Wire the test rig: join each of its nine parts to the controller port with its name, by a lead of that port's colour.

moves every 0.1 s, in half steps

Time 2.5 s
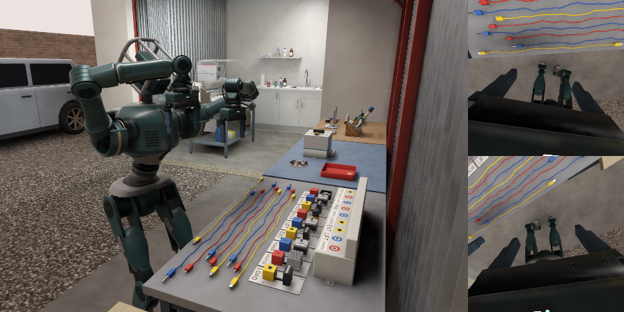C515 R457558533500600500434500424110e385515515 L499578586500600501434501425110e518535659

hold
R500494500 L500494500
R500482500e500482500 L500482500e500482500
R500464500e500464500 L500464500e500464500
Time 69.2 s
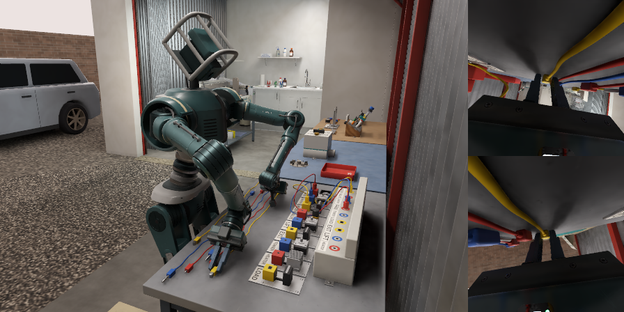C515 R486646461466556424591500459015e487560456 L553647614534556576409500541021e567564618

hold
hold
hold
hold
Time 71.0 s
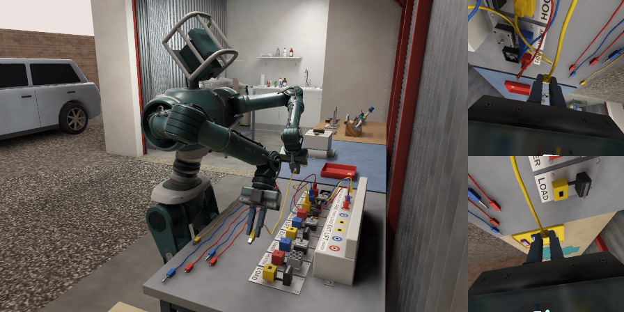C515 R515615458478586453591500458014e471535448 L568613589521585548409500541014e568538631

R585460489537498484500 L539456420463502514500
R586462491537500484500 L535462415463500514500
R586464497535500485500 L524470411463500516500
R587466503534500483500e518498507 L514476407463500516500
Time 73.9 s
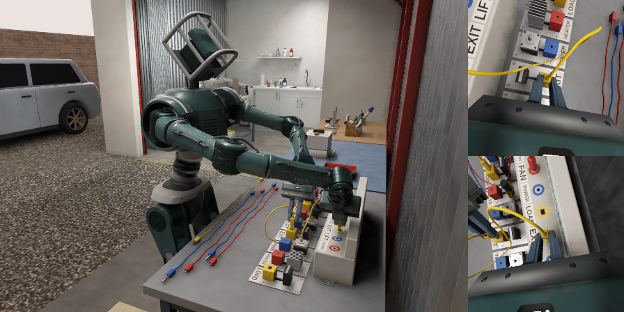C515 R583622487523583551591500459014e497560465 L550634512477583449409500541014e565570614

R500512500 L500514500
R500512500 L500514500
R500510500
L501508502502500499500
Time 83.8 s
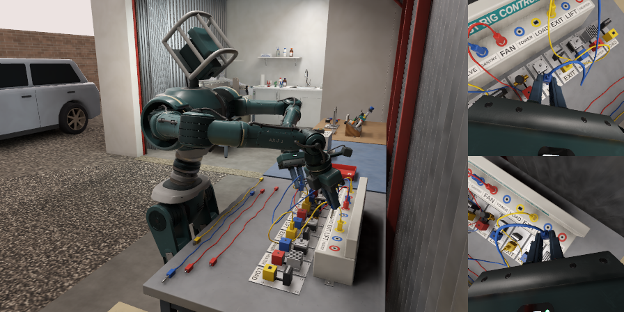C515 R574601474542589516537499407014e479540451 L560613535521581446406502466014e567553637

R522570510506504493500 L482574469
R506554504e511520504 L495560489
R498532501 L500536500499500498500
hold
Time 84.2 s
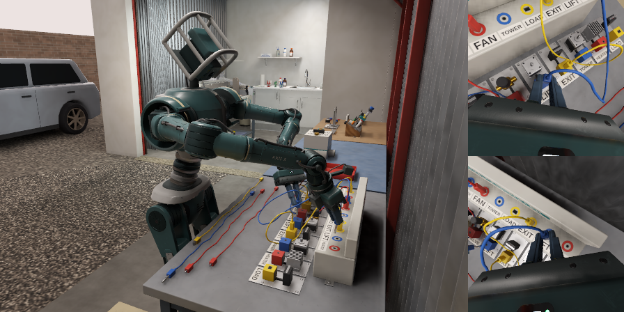C515 R577613475545588517535500406014e481546452 L558626531522579443407500464014e567564633

hold
hold
hold
hold
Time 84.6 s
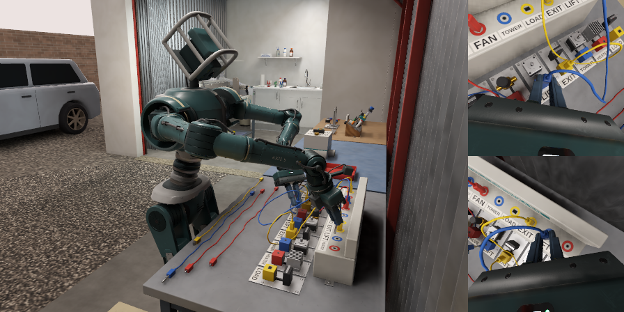C515 R577613475545588517535500406014e481546452 L558626531522579442407500464014e567564633

hold
hold
hold
R502506499 L502508499
R504512498 L502514499
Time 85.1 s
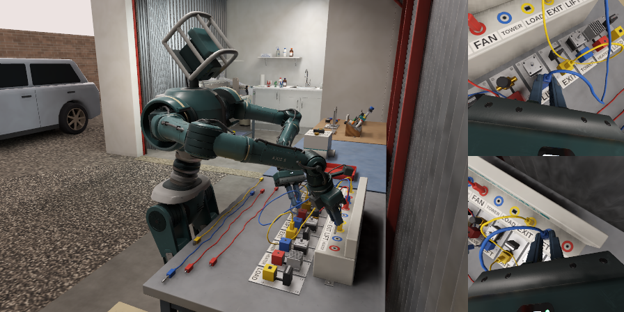C515 R577614475545588517535500406014e481546452 L558627531522579443407500464014e567564633

R504516500 L501516497
R504516500 L501514497e500504496
R502514499 L502512499e500502496
R500512500 L500510500e499504498
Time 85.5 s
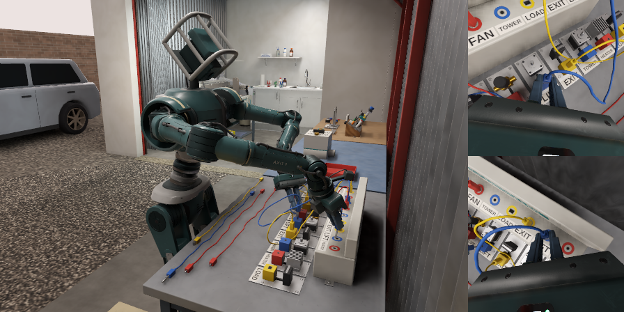C515 R578617475545588517535500406014e482548452 L558630531522579442407500464014e566566633

R500512500 L500512500e499506498
R500512500 L500514500
R500512500
hold
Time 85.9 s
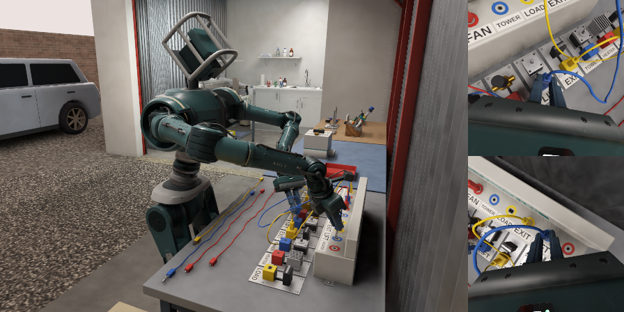C515 R578618475545587517535500406014e482548452 L558632531522579442407500464014e566567632

L500502500
hold
R500514500
R500518500
R500522500
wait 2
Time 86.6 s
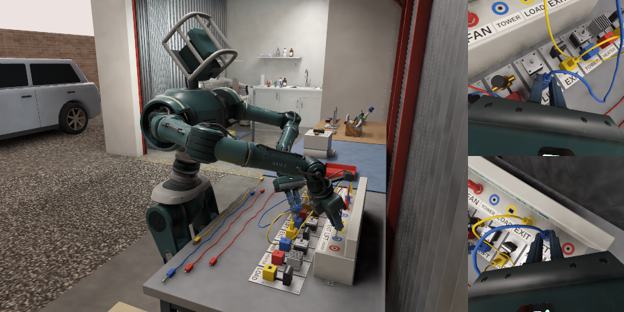C515 R578618475546587517535500406014e482548452 L558632531523578442407501464014e566567633

R500510500
R500498500
R502496499
hold
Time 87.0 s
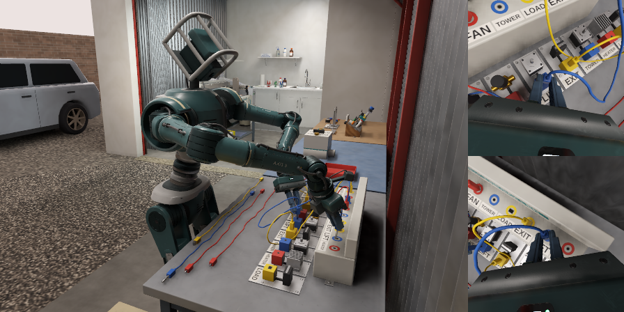C515 R578617475545588517535500406014e482548452 L558632531522579442407500464014e566567633

R501502502
R500508500
R500512500
R499514498
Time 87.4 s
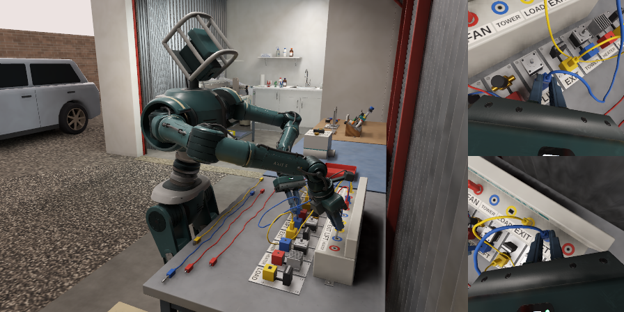C515 R578618475545588517535500406014e483549452 L558632531522579442407500464014e566567633

hold
R499516498
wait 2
R499506498
R500498500
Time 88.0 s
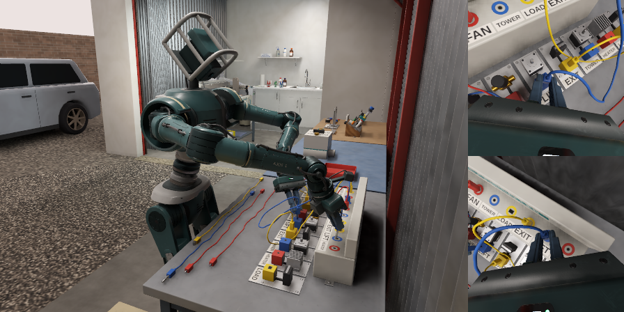C515 R578618475545587517535500406014e482549452 L558632531522578442407500464014e566567633

R500496500
hold
R500502500
R500506500
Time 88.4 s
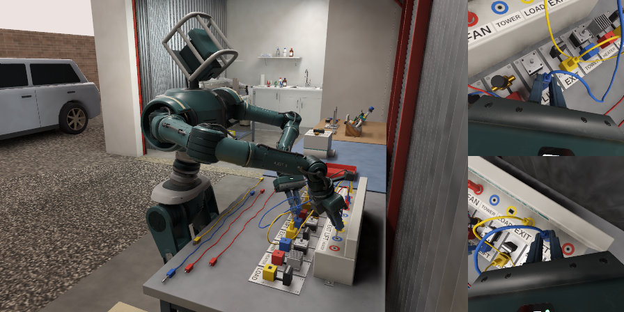C515 R578618475545588517535500406014e483549452 L558632531522579442407500464014e566567633

R500512500
R500514500e504498505
R500516500e505502502
Re503506501
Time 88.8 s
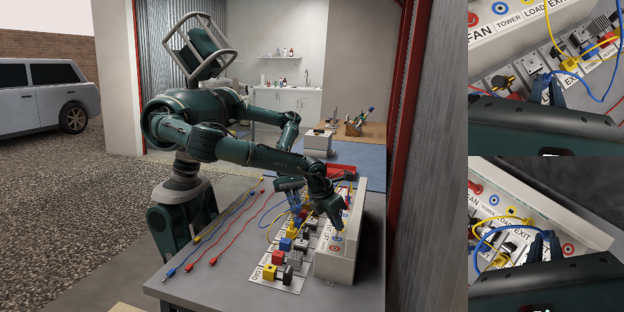C515 R578618475545587517535500406014e483548452 L558632531523578442407501464014e566567633

hold
hold
R500504500502500499500
R500494500502500495500
R499492498507500486500
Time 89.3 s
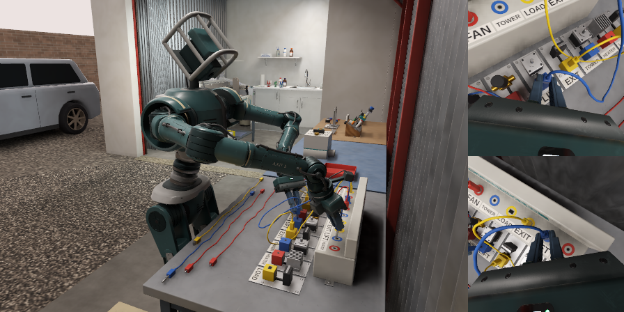C515 R578617475547587518535500406014e482548452 L558632531522579442407500464014e566567633

R497490499510500478500
R497498497508500479500
R499500498504500485500
R500508500503500492500
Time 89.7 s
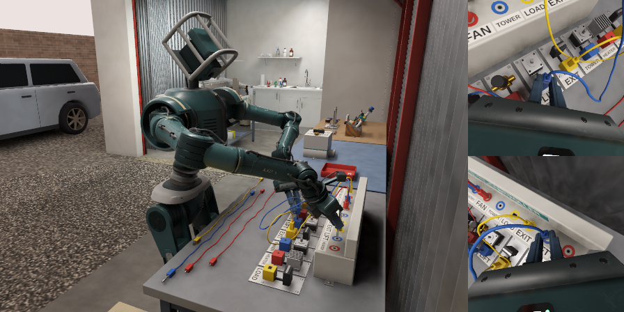C515 R578616474558579522535500406014e476551449 L558632531522579442407500464014e566567633

R500510500
R500514500
R500514500
hold
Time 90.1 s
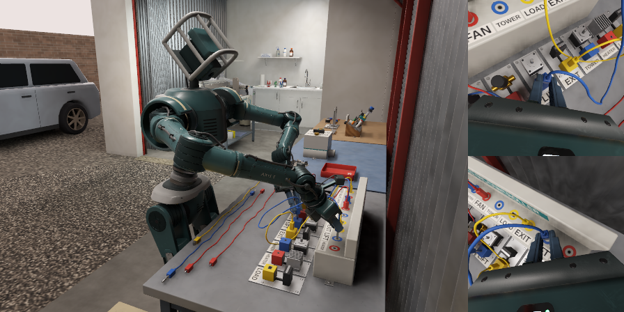C515 R578619474559577523535500406014e475553449 L558632531522579442407500464014e566567633

hold
hold
R500512500 L500512500
R500524500e503504503 L500526500
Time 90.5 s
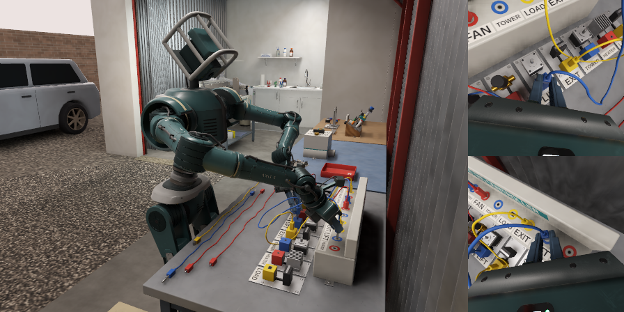C515 R578619474559578522535500406014e476553449 L558632531522579442407500464014e566567632

R500532500e506508504 L500534500
R500538500e509512505 L502536499
R500540500 L502540499
R500548500 L502546499
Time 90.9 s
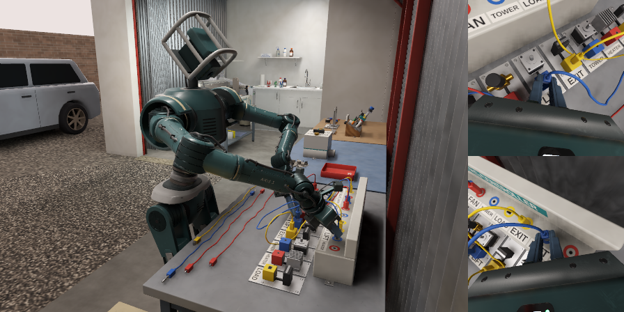C515 R578624475560577522535499406014e477555450 L558637531523578442407501464014e565570632

R500538500 L502536499
R500530500 L501532502
R500514500 L501516502
R499498498 L500500500
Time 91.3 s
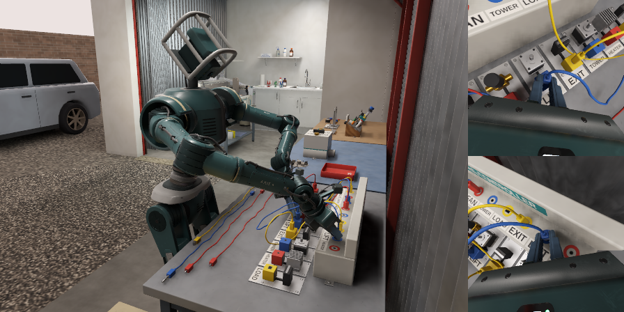C515 R578625475560577522535500406014e477555450 L558637531523577441406501465014e565571633

R499494498 L500496500
hold
hold
R497494499500500500510 L501496502503500501510
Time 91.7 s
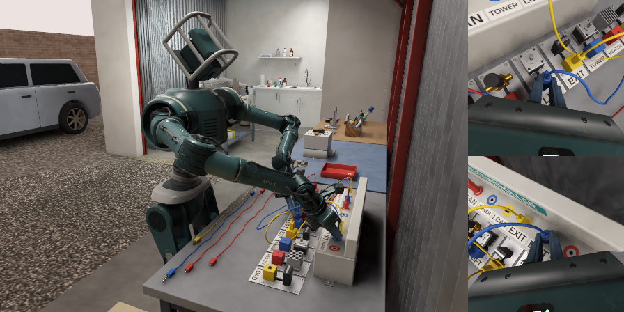C515 R578625475559578523536500407014e477555449 L558637531522578442407500465014e565571633

hold
hold
R500500500
R500498500 L499498503
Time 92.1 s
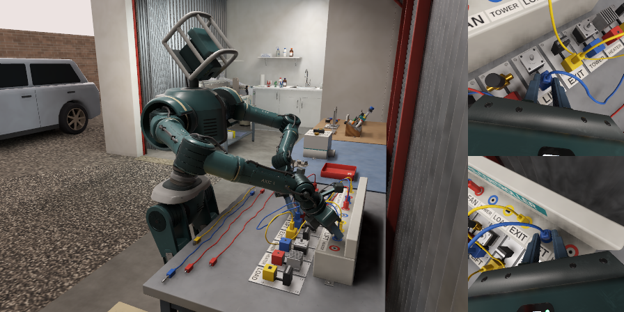C515 R577624474559578523536500407024e476555449 L558637531522579442406500465024e565570632

R487482495 L493482514
R469460489498500501500 L489462529
R446446487493498505500 L484444548508502499500e505452537
R431444487488494512500 L483440562517506499500e506434539
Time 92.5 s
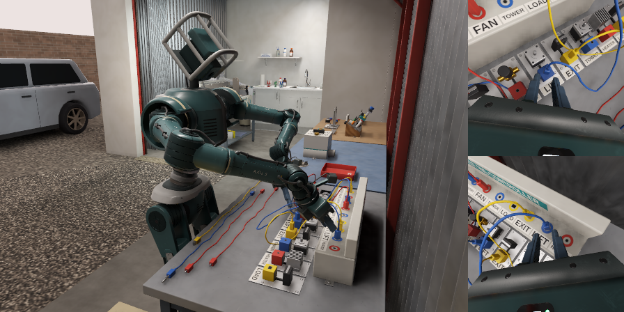C515 R569615472557580521536498407024e470551446 L556628539522581445406502466024e566565638

R428456490482490519500 L490450566526510500500e504432529
R433474497478488525500 L493470560531512502500e503442516
R438486503477486528500 L498482555535512500500e503448503
R439492505476486526500 L500484555535514500500e504452498
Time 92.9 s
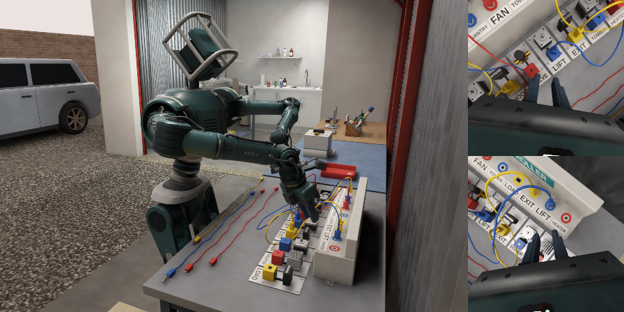C515 R557610472543589513544492411024e463543445 L555622550519590460404508474024e566552642

R437494506474486526500e496482502 L499486557535514500500e501456497
R440496507474486526500e504474505 L499488557536512502500
R440500507474488526500e510472507 L501490556538512501500
R442504508474488526500e512470508 L503490556535514500500
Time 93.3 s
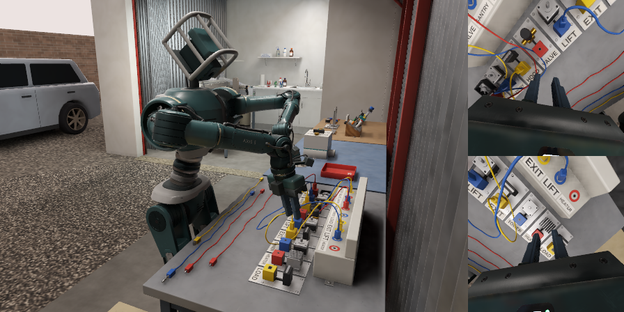C515 R544609473525597499555486418024e464537445 L555619562516597483402514486024e566543641

R440510509476486526500 L501496556535514500500
R440512509476486526500 L499498557535512500500
R442516508476488526500 L499502557535512500500
R443518510474488526500 L499504557537512499500
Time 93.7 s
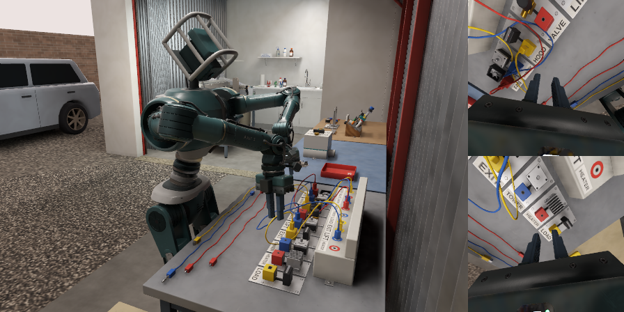C515 R530612476505598482566483427024e467534447 L556618576516598510401516502024e566540640

R444520511474486526500 L501508556537514499500
R446522511476486526500 L500510555535514500500
R445526509476488526500e545494522 L498512555535512500500
R446528511476488526500 L498514555534512498500
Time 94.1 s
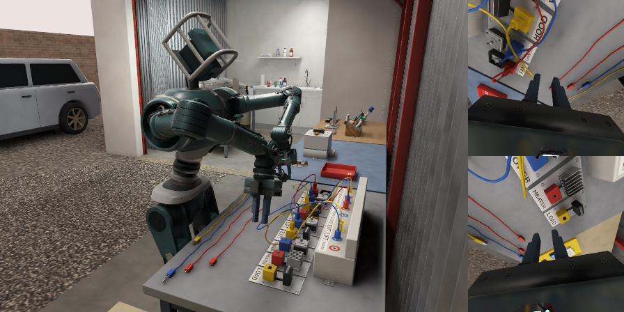C515 R518617478489593464576485437024e475533450 L556620588519592533402515515024e567539636

R448528512476488526500 L500518555534512498500
R448530510474486526500 L497520554535512500500e505506472
R449530509476486526500 L496520552535512500500e505508467
R448532510476488526500 L493522553537514499500e505514463
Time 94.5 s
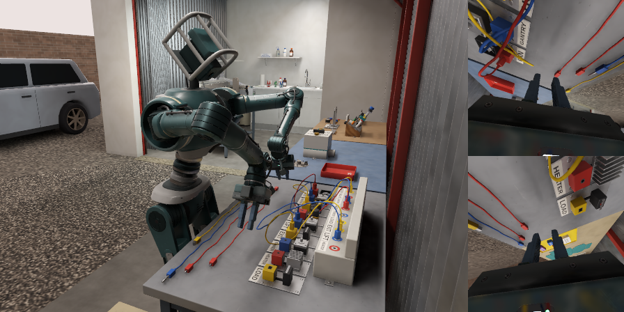C515 R507623480477581447585490448024e486535456 L555625600524581553404510528024e568540631

R449534509476488526500 L489526551535514500500
R449536507476488526500 L489530549533512501500
R445544504477488523500 L483538551532512499500
R443550503480490520500 L477546552529510501500
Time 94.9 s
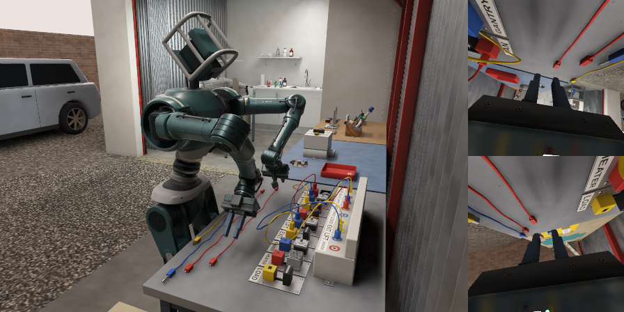C515 R496632482469566431590497457024e498544464 L552632611530566569408502539024e569547623

R449548503488494512500 L475546542520506500500
R459540501494496507500 L477540532
R476524500 L484524518502502499500
R489512500 L492510508
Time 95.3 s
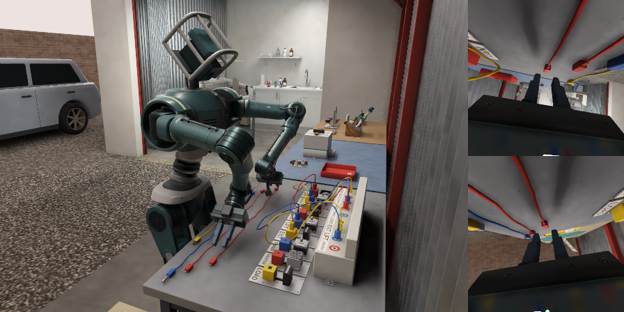C515 R488638482468561428591500459024e501553467 L548639616532561572409500541024e568555620

hold
R500502500 L500502500
hold
hold
hold
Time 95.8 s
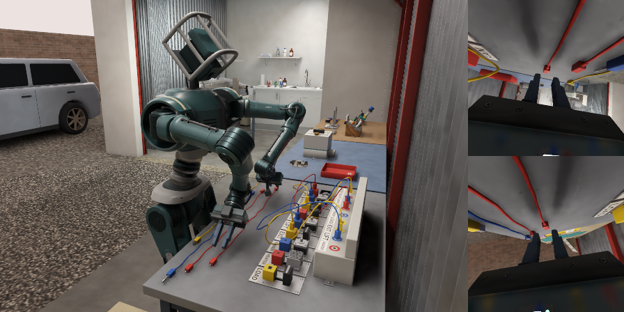C515 R488639482468561428591500459024e501554467 L548639617532561572409500541024e568556620

R494504487500502500497 L506506513500500500497
R489512474 L509512526
R485522465e476510476 L513522534
R485528465e467524469 L513530536e497518532
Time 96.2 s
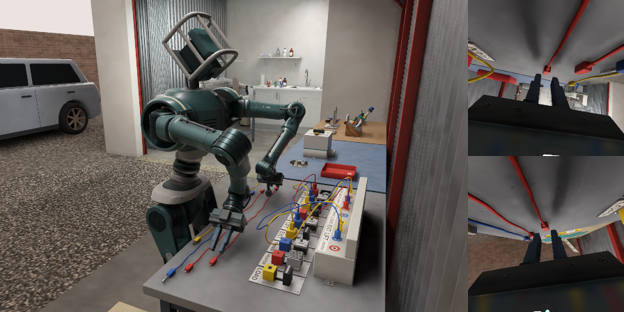C515 R486641478467561428591500458021e498555464 L550642621532561572409500541021e568556623

R487530471e463534470 L513530529e496524537
R491526480e468534477 L507526521e496522526
R496516491e482520488 L504514509e499512512
hold
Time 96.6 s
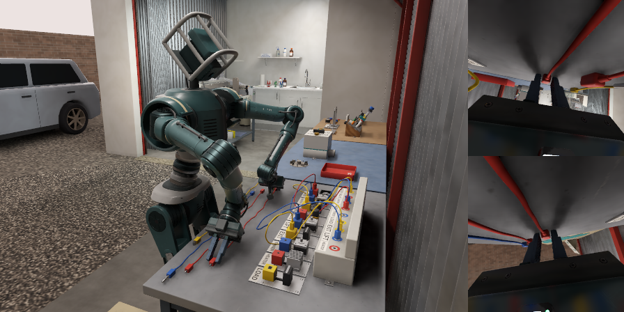C515 R484647473467561428591500458021e492561459 L552647626532561572409500541021e568560629

L500500500
R500500500500500500479 L500502500500502500479
hold
L502500499
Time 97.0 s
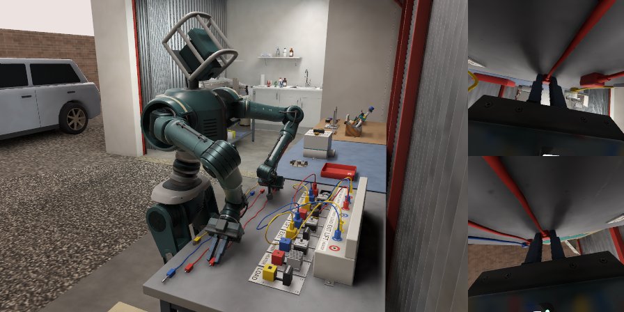C515 R484647473467561428591500458015e492561459 L552647626533561572409500541014e568560629

hold
hold
hold
R507476501 L506478493
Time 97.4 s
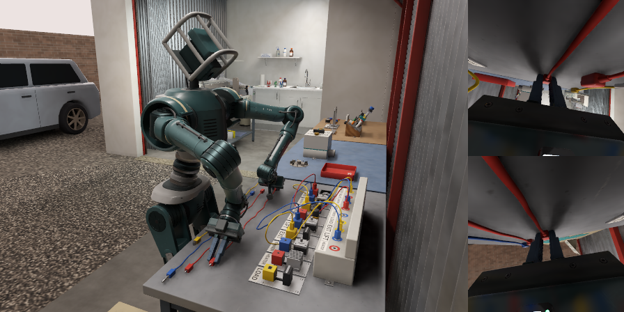C515 R484646473467561428591500458014e492561459 L552647626533561572409500542014e568560629

R518450501501500497500 L514454487498498501500
R533428505505502496500 L523434479494496501500
R543418509508504492500 L534424472487494499500
R556420513511508486500 L543426468478492499500
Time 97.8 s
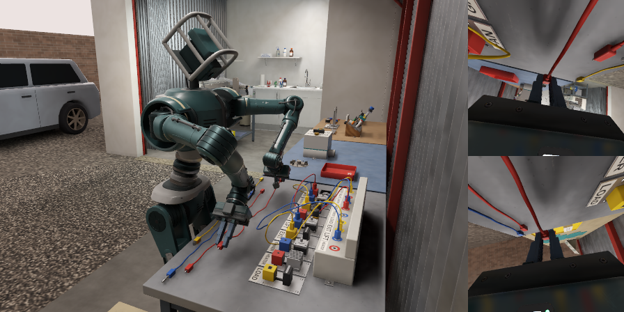C515 R492631474469566432590497456014e489550457 L558632620530567568408503538014e568550634

R566428517518510481500 L547436468470490500500
R572440519523512477500 L548448470468488501500
R574446520524512474500 L552454469468488501500
R575454522524512474500 L553460466467488499500e478468553
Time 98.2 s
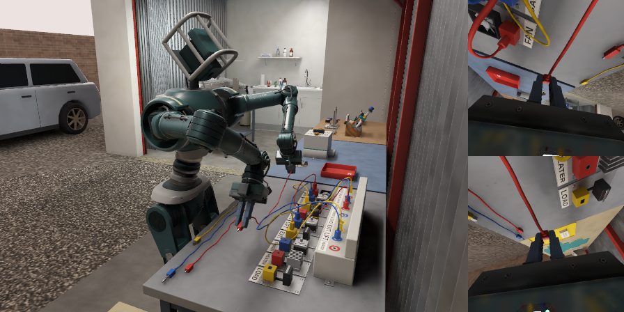C515 R507618478476581446585490447014e483540453 L569621613524581553405510528014e564539648

R578458523524514476500 L554462468465488500500e476474550
R578462525524514476500 L555464467465486500500
R580464528524512474500e500482504 L557468466465486500500
R580468533524512474500 L557470466467488499500
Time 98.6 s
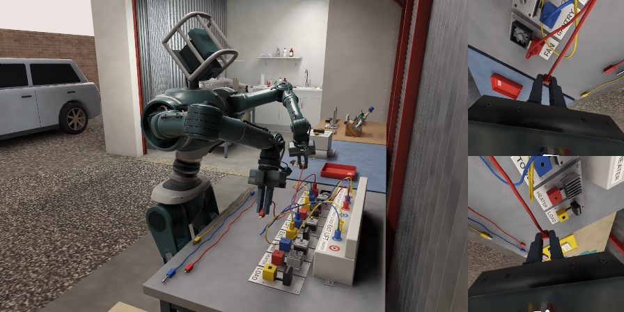C515 R524610484488592463577485437014e481535453 L580614606519592533402515515014e560535657

R578470538524512474500 L557470466467488499500
R576476543524514474500 L557472466467488499500
R573480551524514474500 L558474464466488502500
R567486558526512474500 L557474460466488502500
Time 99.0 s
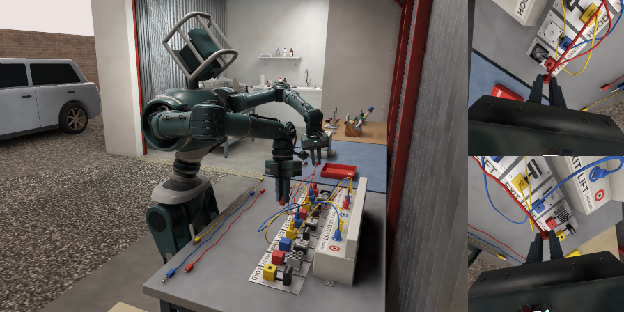C515 R538605492501598478568484428014e484535455 L591608599517598514401516504014e558535661

R563490564526512474500e518504512 L554474459467486499500e500500500
R557496569524512474500 L551476456467486499500e501498497
R550502574524514476500 L549476452467488499500
R544508581526514475500 L547480447465488500500
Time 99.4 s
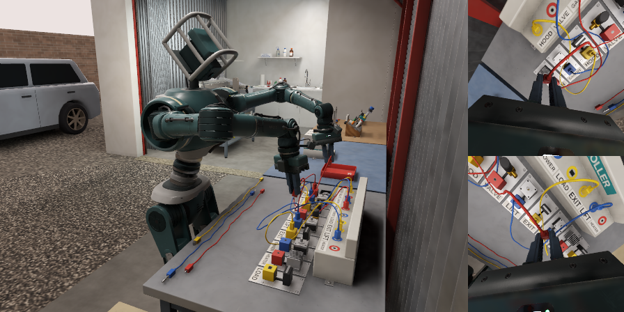C515 R552604508520598497556486418014e489537458 L603603588516598488402514489014e558536660

R540512581526512474500 L543484444465488500500
R532516584524512474500 L536488438467488499500
R528520584524512474500e526526519 L528490435467486499500
R526524585524514474500 L520496430465486500500
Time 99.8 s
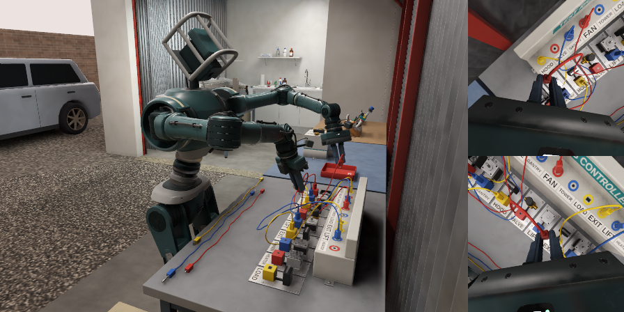C515 R559608524536593509547490412014e494543461 L610600576517593469403510478014e560539657

R525528583524512474500 L514504428465488500500
R525536583524512476500 L511518425467488499500
R525548583523512477500 L508530424467488499500e512522477
R522562571517508484500 L506554438474490500500
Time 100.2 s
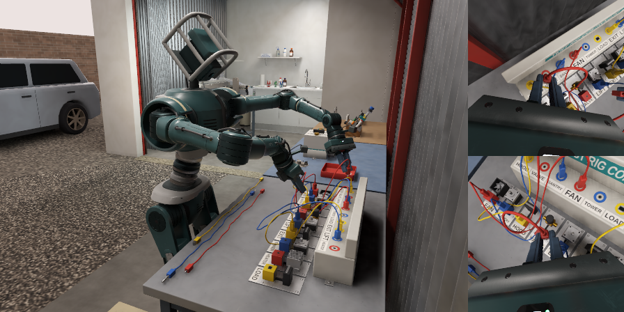C515 R565617544555581520537498407014e500554467 L612605559521582446406502466014e563544653

R517572554510506489500e520566535 L505570456483494501500
R508570529e509554526 L503570477
R502558510e502538514 L501556493
R500532500 L498530501
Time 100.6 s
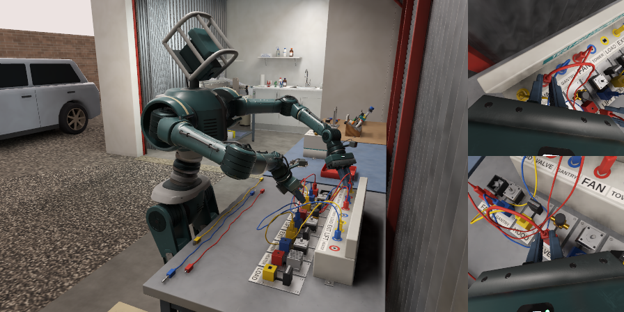C515 R567630549558579522535500406014e503566473 L612618554521579443406500465014e565550648

L500510500
hold
R499500498
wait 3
R502506499 L500508500
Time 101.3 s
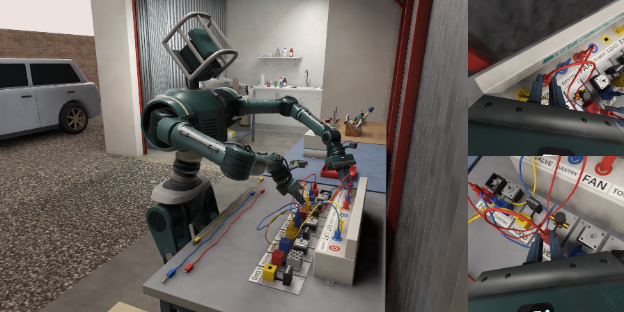C515 R567631549558579522535500406014e503567473 L612619554521579443406500465014e565551648

R504514500 L502516499
R504518500 L502520499
R503514501 L502516499
R500512500 L502514499
